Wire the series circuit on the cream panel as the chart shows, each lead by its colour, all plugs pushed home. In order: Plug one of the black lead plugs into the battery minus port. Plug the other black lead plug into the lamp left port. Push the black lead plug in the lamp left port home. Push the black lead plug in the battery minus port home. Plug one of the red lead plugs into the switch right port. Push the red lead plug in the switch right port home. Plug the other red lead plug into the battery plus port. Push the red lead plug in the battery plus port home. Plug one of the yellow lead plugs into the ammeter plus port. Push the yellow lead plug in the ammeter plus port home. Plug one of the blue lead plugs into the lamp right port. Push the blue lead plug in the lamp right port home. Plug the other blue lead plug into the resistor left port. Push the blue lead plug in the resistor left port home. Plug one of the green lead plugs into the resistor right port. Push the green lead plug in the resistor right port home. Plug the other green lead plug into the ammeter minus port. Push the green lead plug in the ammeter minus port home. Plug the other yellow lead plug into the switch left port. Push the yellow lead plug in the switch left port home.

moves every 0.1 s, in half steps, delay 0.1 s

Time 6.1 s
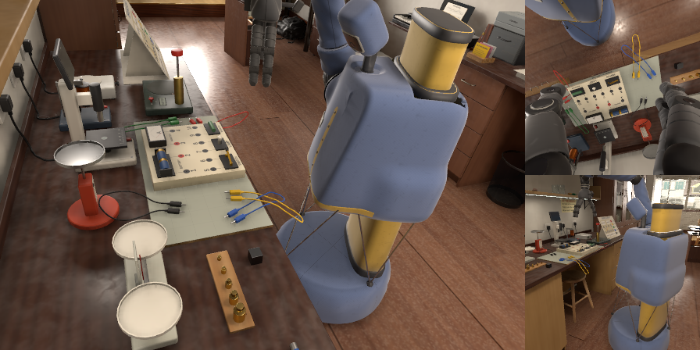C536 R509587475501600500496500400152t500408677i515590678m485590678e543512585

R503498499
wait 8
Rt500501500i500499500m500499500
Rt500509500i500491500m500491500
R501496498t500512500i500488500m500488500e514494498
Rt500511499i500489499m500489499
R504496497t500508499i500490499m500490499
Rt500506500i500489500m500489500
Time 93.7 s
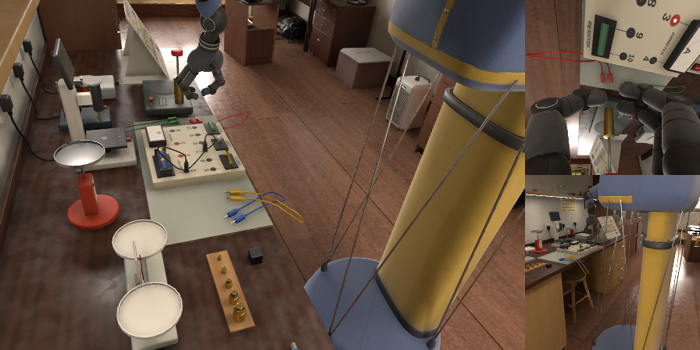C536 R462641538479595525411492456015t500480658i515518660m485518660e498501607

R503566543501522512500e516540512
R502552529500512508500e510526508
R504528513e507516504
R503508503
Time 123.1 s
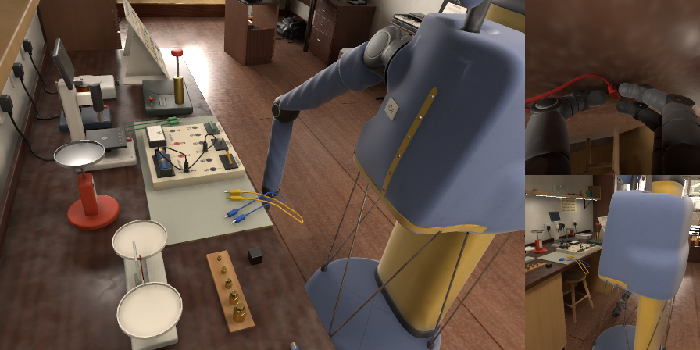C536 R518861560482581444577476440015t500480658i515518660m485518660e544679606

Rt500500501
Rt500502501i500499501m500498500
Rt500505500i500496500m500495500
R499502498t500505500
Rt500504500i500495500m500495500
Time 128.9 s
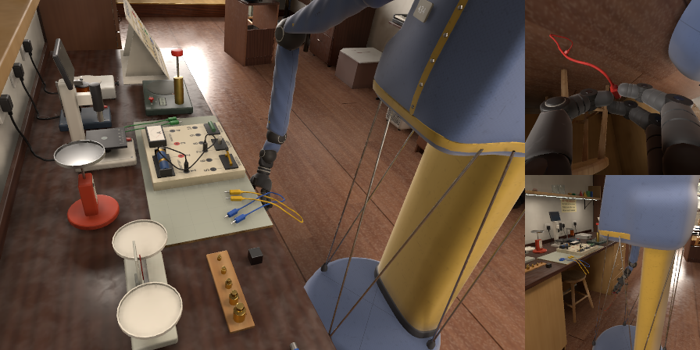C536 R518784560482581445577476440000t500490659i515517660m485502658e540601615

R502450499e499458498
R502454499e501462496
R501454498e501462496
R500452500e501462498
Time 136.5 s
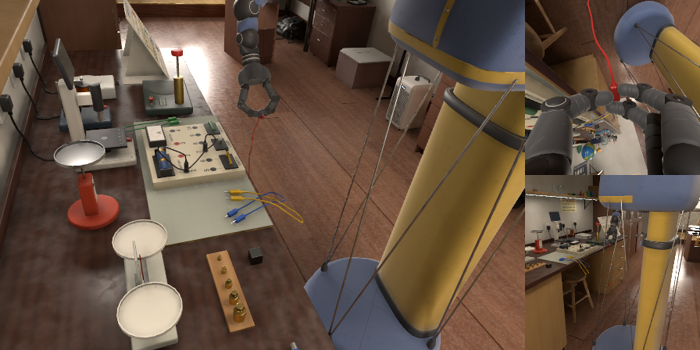C536 R515649534530581450595478521000t500490660i515517660m485500658e539504641

R510396437501444498500
R511398435501444496500e409478442
R511400435501446498500e406470437
R511398435501450498500
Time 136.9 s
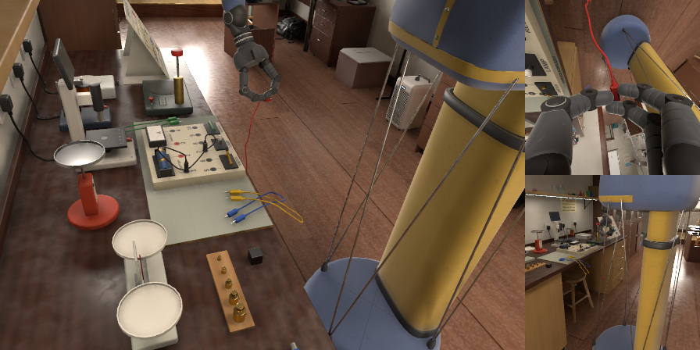C536 R517628521547581465580478555000t500490660i515517660m485500658e523498632

R515400440501454498500
R513404449501464498500
R512414459501474498500e451464458
R513414463501480498500e458450462
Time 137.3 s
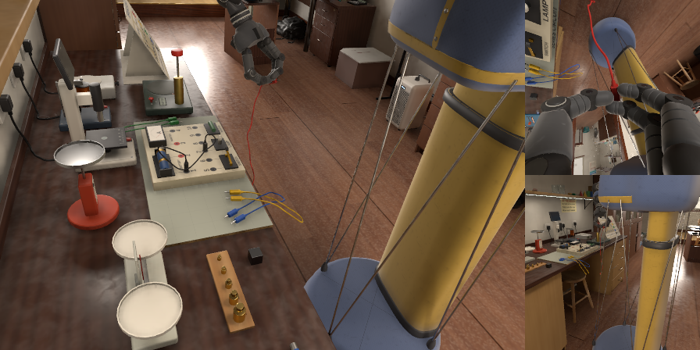C536 R519609511554581478564477574000t500490660i515517660m485500658e511492622

R512404461501482498500e461444465
R512394459501482498500e468448467
R510388462499484498500e478450473
R511388466499486498500e483450478
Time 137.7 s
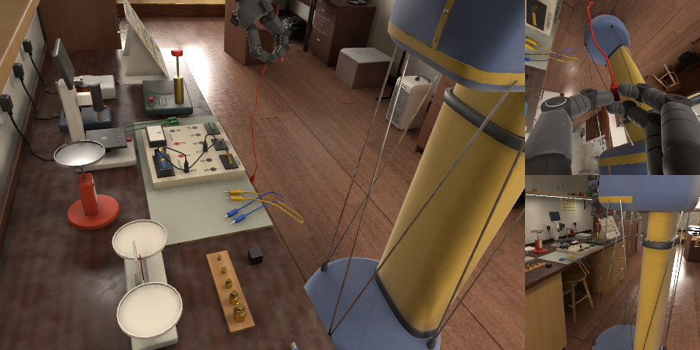C536 R521588504556581485554477581000t500490660i515517660m485500658e505480615

R510384468499488498500e486444479
R510388468501490498500e487448475
R509386466501492498500e490446478
R507384467e496448485
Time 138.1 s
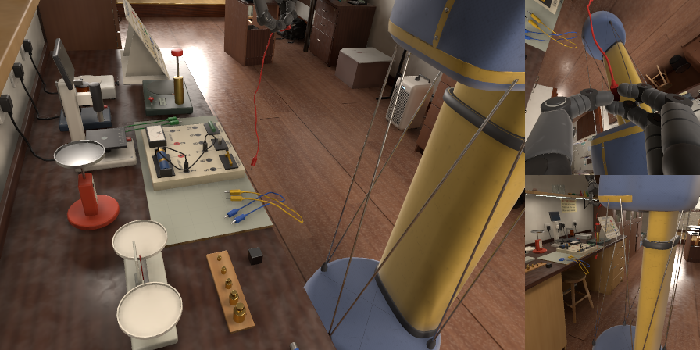C536 R523564498557582490549477584000t500490660i515517660m485500658e502468610

R505380465e500444485
R501376465e502442485
R494372464e502442483
R489376461499502498500e500444479
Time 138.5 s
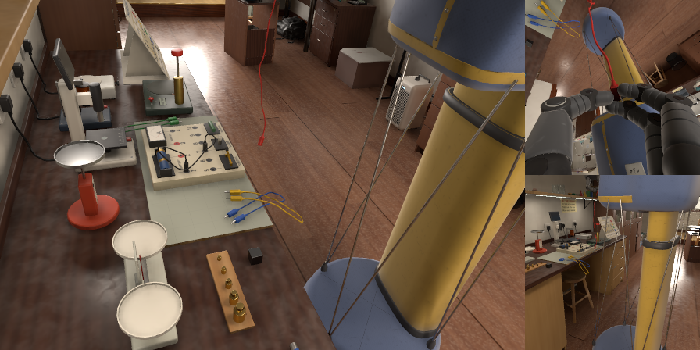C536 R522539491557582490548477584000t500490660i515517660m485500658e502455607

R486394456499504498500e497450476
R480416450501506498500e491454469
R472440437501508496500e491444459
R460458424499512498500i500483491e489442453
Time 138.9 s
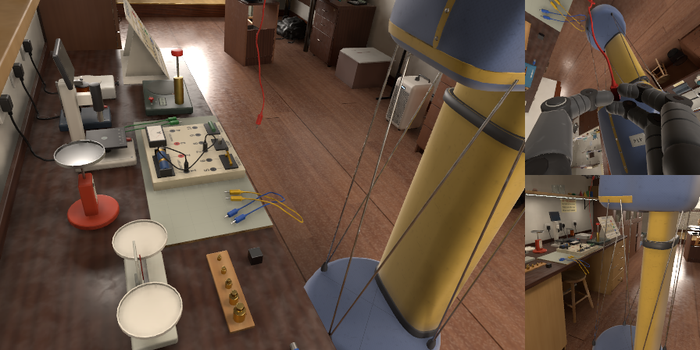C536 R518521481557581488552476582000t500490660i515517660m485500658e500444599

R448470411499518498500e479462448
R439476401500522500500
R431482394498524501500
R433486394498524501500
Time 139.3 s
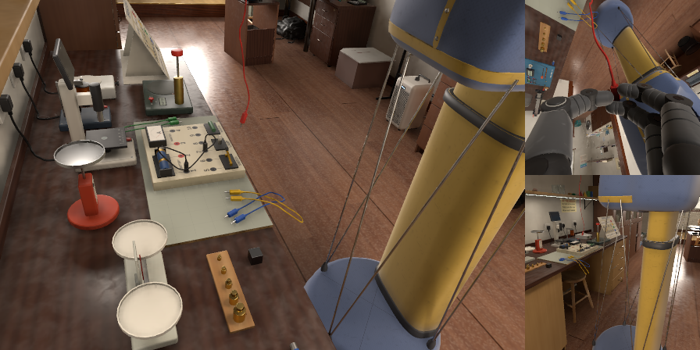C536 R505516461555581481562475574000t500490660i515517660m485500658e494438586

R438494397498524501500
R443502398498524501500
R446512401499522502500
R448518400497522503500
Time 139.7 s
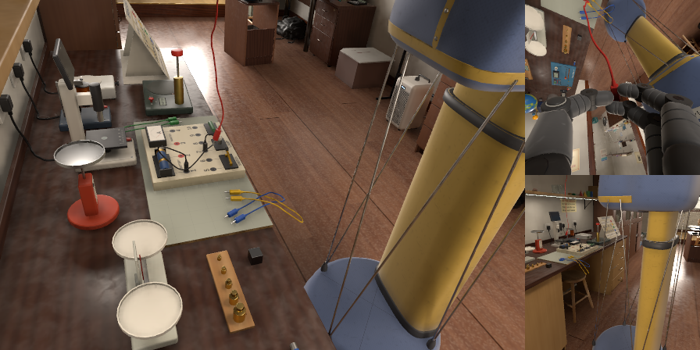C536 R492517440552581473573475564000t500490660i515517660m485500658e485441571

R448524400497524503500
R452530409498522501500
R462528423498518501500
R473524441499514502500
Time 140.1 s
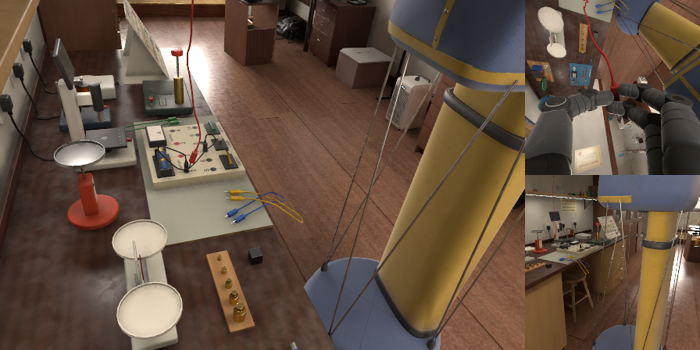C536 R482523422548581466581475554000t500490660i515517660m485500658e479447559

R483516461499510502500
R492508477499506502500
R497502490498504501500
Rt500512492i500486493m500495496
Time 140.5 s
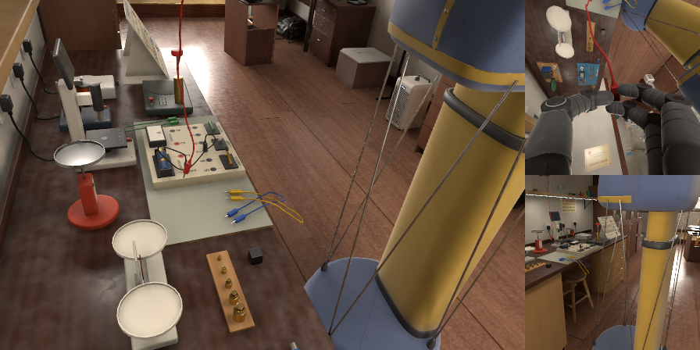C536 R479525416546581463583476550000t500490660i515517660m485500658e477449555

Rt500509494i500489495m500497498
Rt500508495i500490495m500498498
Ri500489495
Rt500510493i500488494m500496497
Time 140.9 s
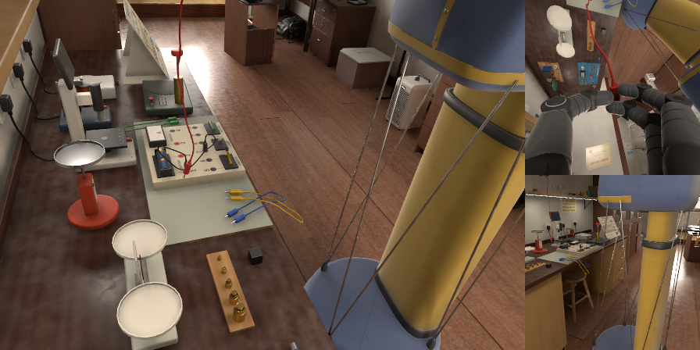C536 R479525416546581463583476550000t500490660i515517660m485501658e477450556

R507498496t500512492i500487493m500495496
hold
hold
hold
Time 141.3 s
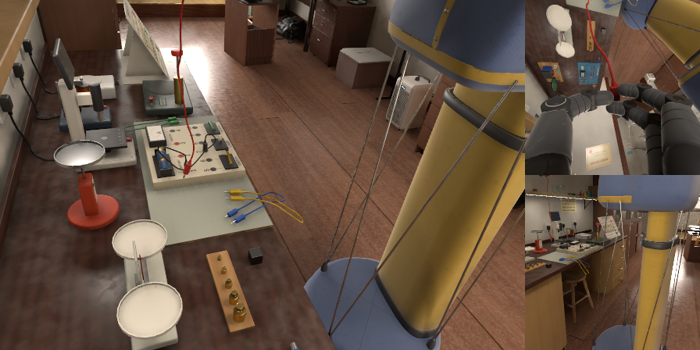C536 R479525416546581462583476550000t500490660i515517660m485501658e477450556

hold
hold
hold
R500504494501506502500
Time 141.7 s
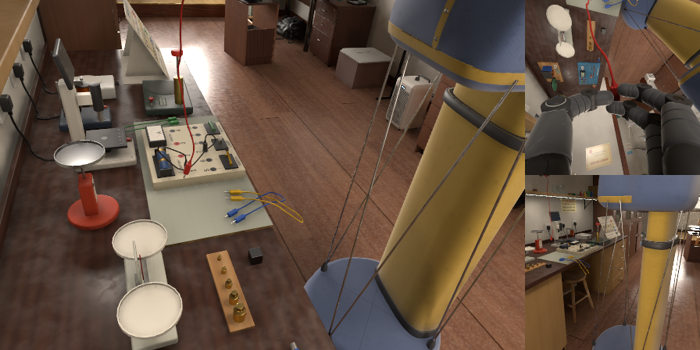C536 R479525416546581462583476550000t500490660i515517660m485501658e477450556

R495512491501514502500
R486524485500518500500
R478532481498520501500
R472546473498528501500
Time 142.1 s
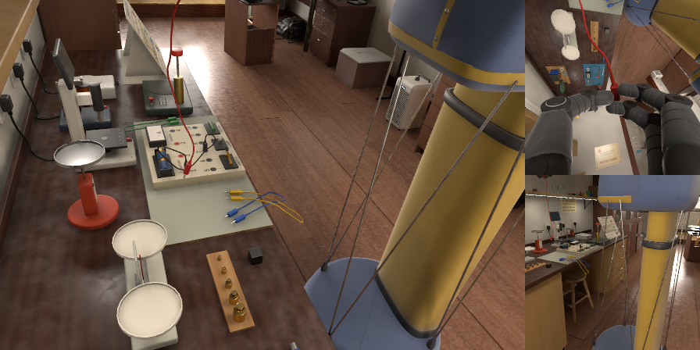C536 R476530414541581458589476540000t500490660i515517660m485501658e476455557

R471558469500534500500t500513491i500485493m500493496
R472566473500538500500t500515490i500484492m500492495
R475568476499540502500t500517489i500483491m500491494e496558522
R481572483499544502500e499556527
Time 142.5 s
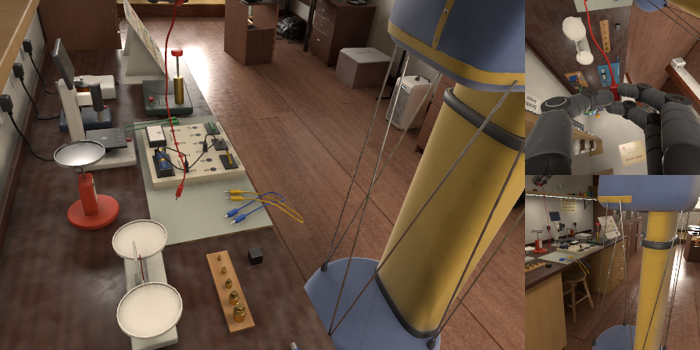C536 R469544408529581449596476516000t500490660i515517660m485500658e474467559

R486574487501546502500
R491578490501548502500i500482490
R496576493501550502500
R509570504502552501500
